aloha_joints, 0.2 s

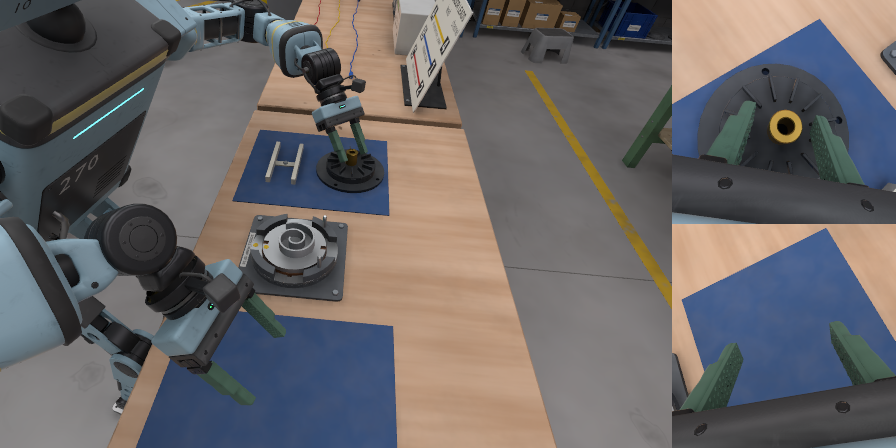R joints 146 60 -114 128 -119 69 77, 538 -266 133, 62 -2 -79, -3 -100 0, 82. L joints 78 79 -53 121 -102 48 5, 515 321 55, 53 -39 -75, -58 -81 1, 52. Torso joints 342. Camera 666 -481 606, -16 70 -70, 96 27 6
[1.361, 1.385, -0.929, 2.117, -1.789, 0.829, 0.090, 0.47, 2.555, 1.040, -1.984, 2.234, -2.078, 1.201, 1.346, 0.74, 0.342]

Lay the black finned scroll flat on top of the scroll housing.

[1.362, 1.383, -0.929, 2.120, -1.801, 0.835, 0.096, 0.11, 2.554, 1.038, -1.984, 2.235, -2.078, 1.203, 1.350, 0.74, 0.342]
